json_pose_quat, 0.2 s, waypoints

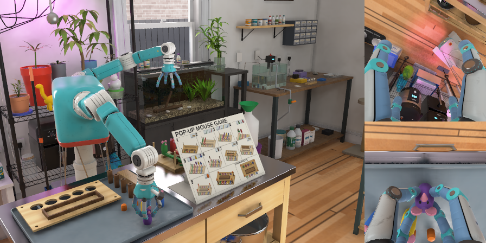R 142 -820 959, -1 0 -100, -90 44 1, 24, tips 0 -20 123, 18 0 123, 0 18 123, -20 0 123. L 541 95 1226, 0 0 -100, 0 -100 0, 126, tips 0 73 123, 73 0 123, 0 -73 123, -73 0 123. Base. Camera -110 -1872 1625, 33 90 -29, 94 -35 -2
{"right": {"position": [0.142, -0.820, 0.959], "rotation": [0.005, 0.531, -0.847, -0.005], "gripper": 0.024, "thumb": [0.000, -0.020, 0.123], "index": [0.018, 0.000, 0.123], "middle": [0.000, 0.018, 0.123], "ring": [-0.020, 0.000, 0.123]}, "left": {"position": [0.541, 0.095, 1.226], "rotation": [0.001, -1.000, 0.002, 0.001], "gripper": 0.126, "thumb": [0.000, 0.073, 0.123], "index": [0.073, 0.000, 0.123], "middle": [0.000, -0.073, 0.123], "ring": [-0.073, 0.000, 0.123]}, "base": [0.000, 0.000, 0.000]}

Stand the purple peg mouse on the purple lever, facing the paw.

{"right": {"position": [0.142, -0.819, 0.967], "gripper": 0.009, "thumb": [0.000, -0.010, 0.119], "index": [0.004, 0.000, 0.116], "middle": [0.000, 0.003, 0.116], "ring": [-0.008, 0.000, 0.117]}}
